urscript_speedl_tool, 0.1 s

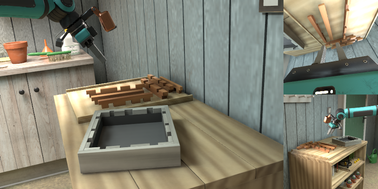R -157 170 1014, 53 84 10, -20 1 98, 33. Camera 348, -2 30 95, 100 8 0

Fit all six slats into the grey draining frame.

speedl(in_tool([0.043, 0.171, 0.126, 0.02, -0.17, 0.06]), a=5)
rq_move(178)
